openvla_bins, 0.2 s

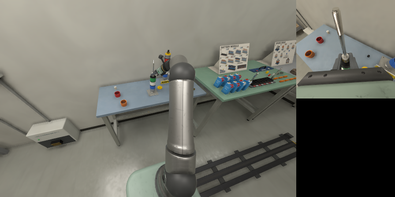R 44 -216 865, -63 17 76, 56 -57 60, 21. Base. Camera 1395, 0 -72 -69

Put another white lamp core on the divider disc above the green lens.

128 129 129 128 128 128 106 128 128 128
